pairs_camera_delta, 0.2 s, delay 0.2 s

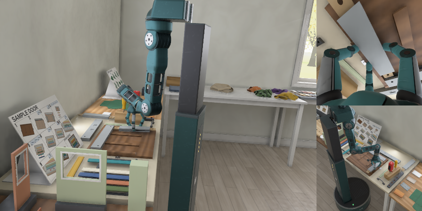R -145 131 1690, -2 97 26, -89 11 -44, 60, tips 0 -36 151, 38 22 152, -30 17 152. Base. Camera 1379, 7 -97 -24

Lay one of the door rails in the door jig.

position x=-15 y=-2 z=+0 rotation rx=-0.3 ry=-0.1 rz=+0.4 grip=-15 thumb thumb_x=+0 thumb_y=+4 thumb_z=-1 index index_x=-13 index_y=-7 index_z=-3 middle middle_x=+7 middle_y=-4 middle_z=-2 | base forward=+0 left=+0 turn_left=+0.0
